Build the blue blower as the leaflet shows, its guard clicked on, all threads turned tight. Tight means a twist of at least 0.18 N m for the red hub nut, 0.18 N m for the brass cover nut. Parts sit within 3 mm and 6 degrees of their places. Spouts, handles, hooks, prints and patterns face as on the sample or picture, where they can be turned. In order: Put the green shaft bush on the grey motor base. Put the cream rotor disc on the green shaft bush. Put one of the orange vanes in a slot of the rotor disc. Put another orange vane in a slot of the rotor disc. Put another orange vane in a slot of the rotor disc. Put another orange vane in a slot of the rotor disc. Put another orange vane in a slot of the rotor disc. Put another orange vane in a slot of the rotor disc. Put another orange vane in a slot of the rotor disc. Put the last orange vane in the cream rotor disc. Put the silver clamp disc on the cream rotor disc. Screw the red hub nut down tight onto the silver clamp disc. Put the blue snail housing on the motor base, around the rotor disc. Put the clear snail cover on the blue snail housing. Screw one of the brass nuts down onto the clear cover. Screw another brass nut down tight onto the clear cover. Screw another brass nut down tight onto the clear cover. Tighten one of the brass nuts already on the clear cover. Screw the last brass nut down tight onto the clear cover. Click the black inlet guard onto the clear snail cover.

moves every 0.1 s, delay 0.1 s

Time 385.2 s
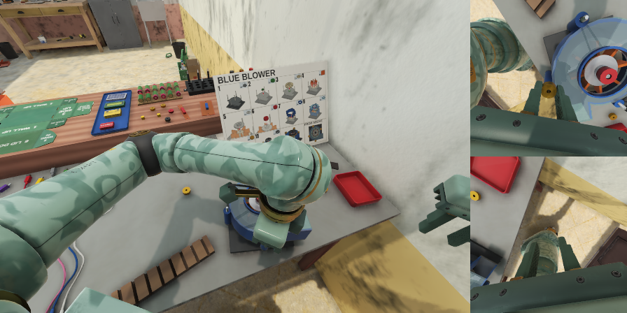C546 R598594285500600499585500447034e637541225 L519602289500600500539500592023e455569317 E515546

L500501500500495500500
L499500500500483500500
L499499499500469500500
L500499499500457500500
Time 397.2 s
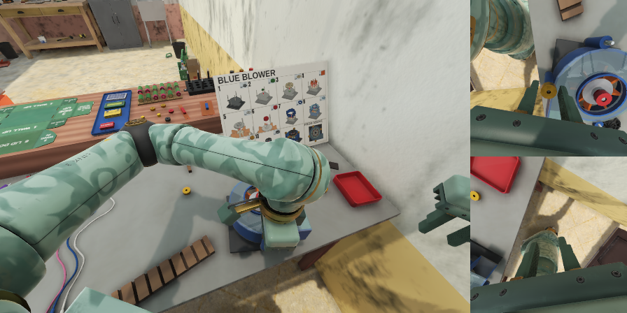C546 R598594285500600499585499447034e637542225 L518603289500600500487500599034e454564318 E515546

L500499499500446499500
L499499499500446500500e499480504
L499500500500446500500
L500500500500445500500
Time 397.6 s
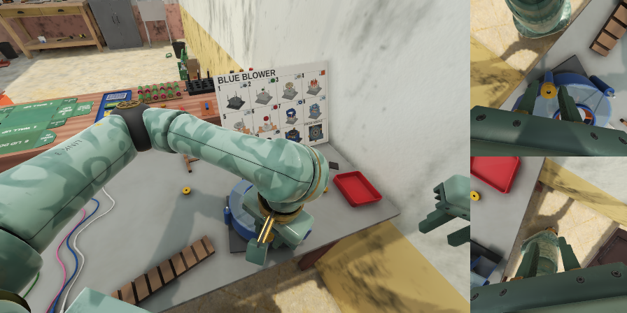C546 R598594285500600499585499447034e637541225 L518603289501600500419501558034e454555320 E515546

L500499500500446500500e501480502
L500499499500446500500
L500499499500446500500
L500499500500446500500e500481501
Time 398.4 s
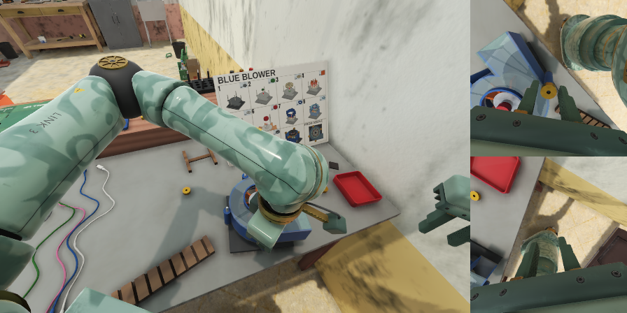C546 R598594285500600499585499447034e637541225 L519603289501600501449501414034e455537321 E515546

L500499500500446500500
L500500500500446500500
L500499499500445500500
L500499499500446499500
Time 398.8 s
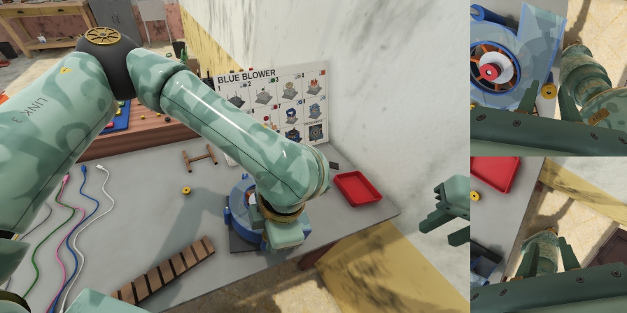C546 R598593285500600499585499447034e637541225 L519603289500600501528501404034e457528320 E515546

L499499500500447499500e502482495
L499499500500454500500
L500499499500464500500
L500500499500478500500
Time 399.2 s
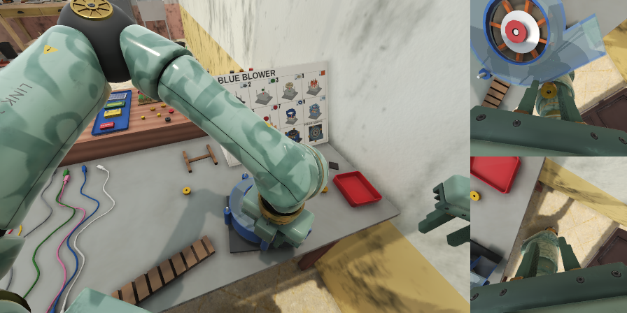C546 R598594285500600499585499447034e637542225 L519603289500600501585500448034e459520317 E515546

L500500500500491500466
hold
L499499500500503500500
L500500499500515500500
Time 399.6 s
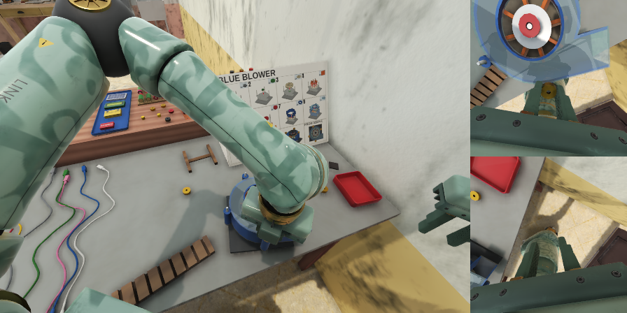C546 R598594285500600499585499447034e637542225 L519603289501600501591500460023e460518316 E515546

L500500499500529500500
L500500499499542500500e495521507
L500500499499551500500
L500500500500555500500
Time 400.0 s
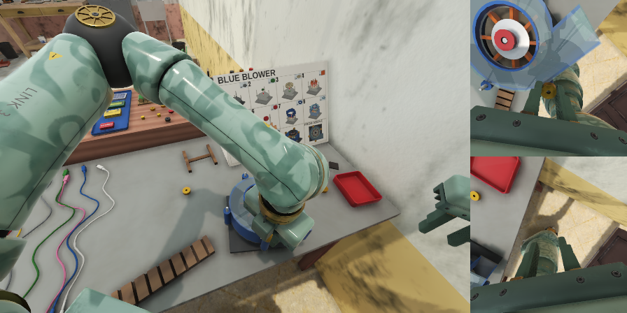C546 R598594285500600499585499447034e637541225 L519603289501600501562500421023e458522318 E515546

L499500500500555500500
L499500500500555500500
L499500500500556500500
L500500500500555500500e496523503
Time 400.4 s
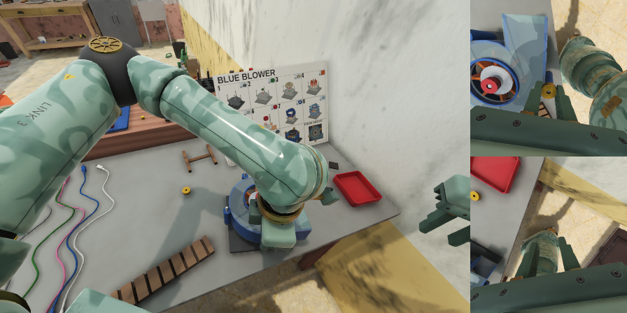C546 R598593285500600499585500447034e637541225 L519603289501600501482501402023e456531320 E515546

L500500500500554500500
L500500500500555500500
L500500500500555500500e498521501
L500500500500555500500
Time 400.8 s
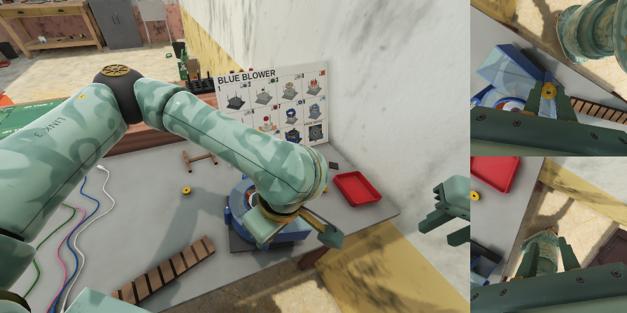C546 R598594285500600499585499447034e637541225 L519603289501600501415501447023e454540322 E515546

L500500500500554500500
L500500500500555500500e499522498
L500500500500556500500
L500500500500555500500
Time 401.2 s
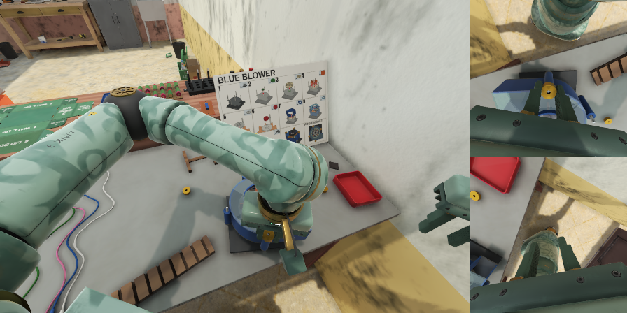C546 R598594285500600499585500447034e637542225 L519603289501600500404501527023e454549321 E515546

L500500500501554500500e501521497
L500500500501554500500
L500500500500555500500
L500500500500555500500e502521494
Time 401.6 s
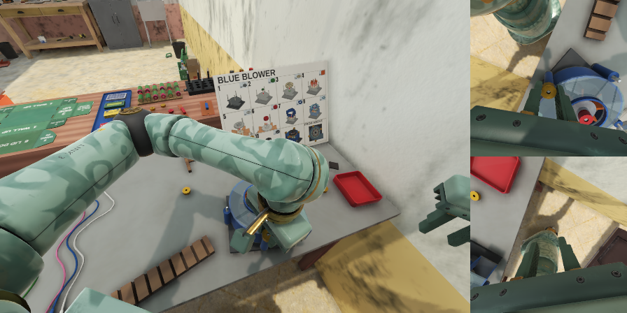C546 R598594285500600499585499447034e637541225 L518603289501600500455500589023e454558320 E515546

L500500500500553500500
L500500500500546500500
L500500500500537500500
L500500500500522500500e501510496
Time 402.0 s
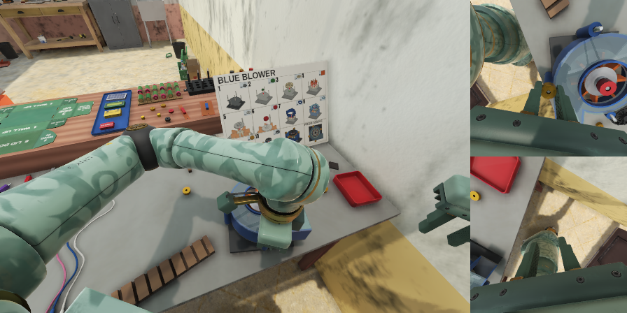C546 R598594285500600499585499447034e637541225 L518603289500600500527500596023e454566318 E515546

hold
hold
hold
L500500500500498500511
L500500500500495500500
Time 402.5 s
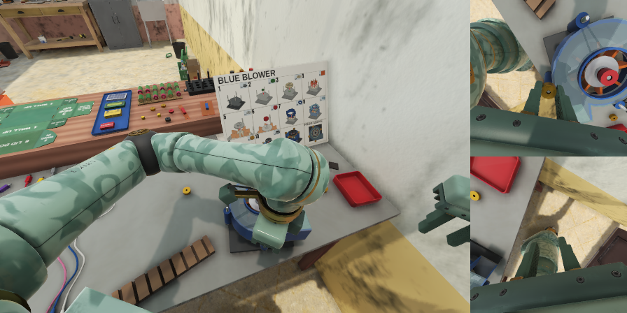C546 R598594286500600499585499447034e637542225 L518603289500600500539500592023e455569317 E515546

L500500500500483500500
L500499499500469500500
L499499499500458500500e498486505
L499500499500450500500
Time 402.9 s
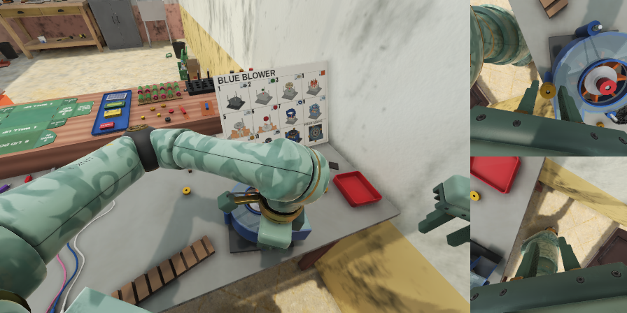C546 R598594285500600499585499447034e637542225 L518603289500600500514500599034e455565318 E515546

L500499500500446499500
L500499500500445499500e499480505
L500499499500446500500
L500499499500447500500
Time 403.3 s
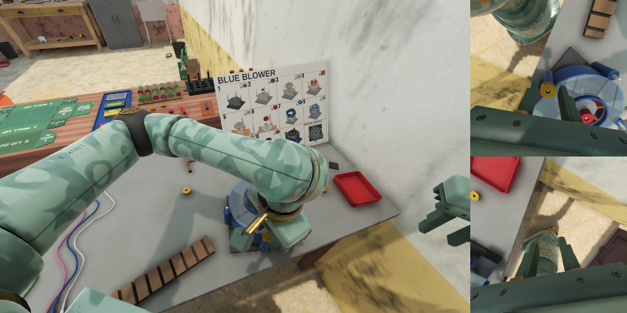C546 R598594285500600499585499447034e637541225 L518603289501600501439500580034e454557320 E515546

L500499500500447500500e500482502
L499500500500445500500
L499500500500446500500
L500499499500446500500
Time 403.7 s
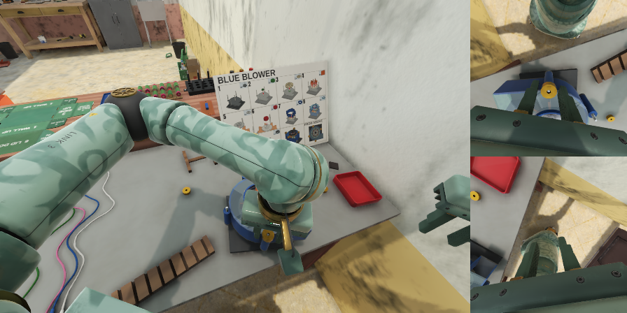C546 R598594285500600499585499447034e637541225 L518603289501600501401501510034e454548321 E515546

L500499499500446500500e500482501
L500499499500446500500
L500499500500446500500
L500499500500446499500
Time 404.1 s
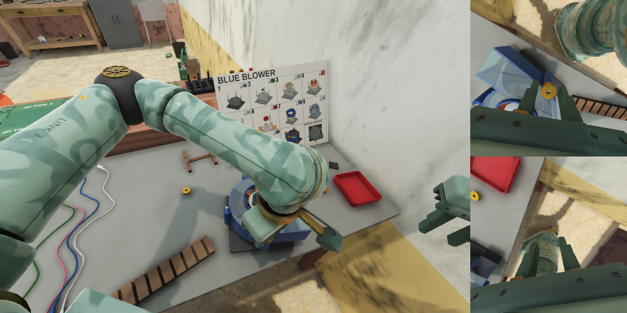C546 R598594285500600499585499447034e637541225 L519603289501600501425501434034e455540321 E515546

L500500499500446499500e502483498
L499500499499446500500
L499499500499446500500
L500499500500447500500
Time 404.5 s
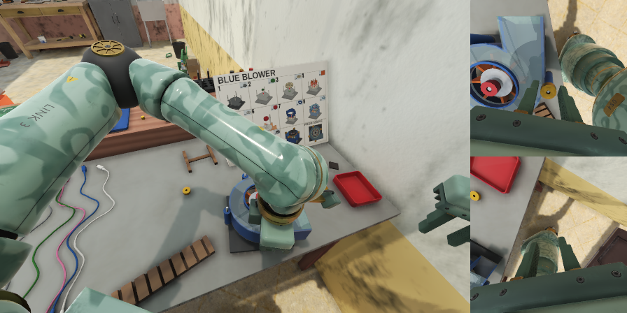C546 R598594285500600499585499447034e637541225 L519603289501600501498501400034e456531320 E515546

L500499499500447500500
L500499499500447500500e504482495
L499499500500454500500
L500500500500463500500
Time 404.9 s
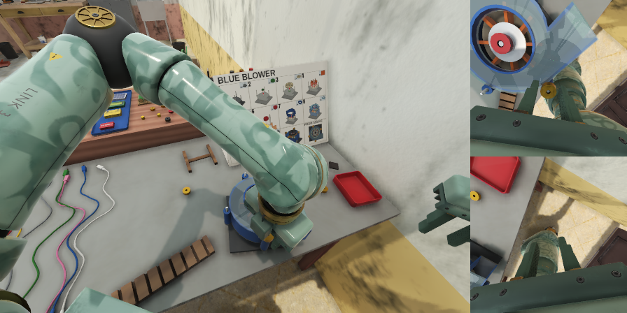C546 R598594285500600499585499447034e637542225 L519603289501600501571500430034e458522318 E515546

L500500500500478500500
L500499500500491500466
hold
L499500499500504500500
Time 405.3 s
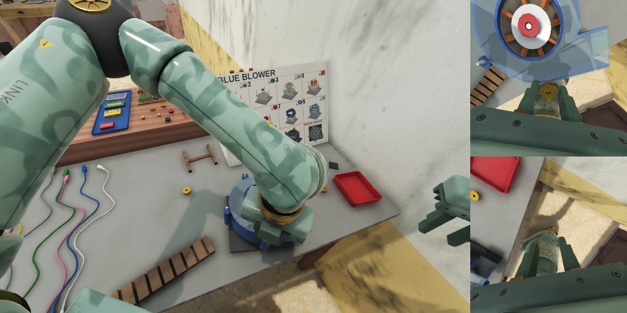C546 R598594285500600499585499447034e637542225 L519603289500600501592500460029e459518317 E515546

L499500499500516500500
L499500499500529500500
L499500499500541500500
L499500499500550500500
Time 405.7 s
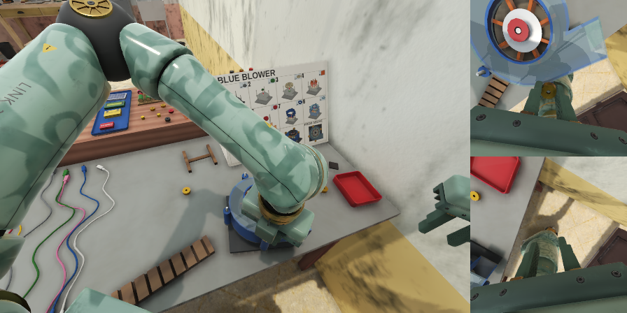C546 R598594285500600499585499447034e637542225 L519603289500600501580500441023e459520317 E515546

L499500500500554500500e493523507
L499500500500554500500
L499500500500554500500
L499500500500554500500
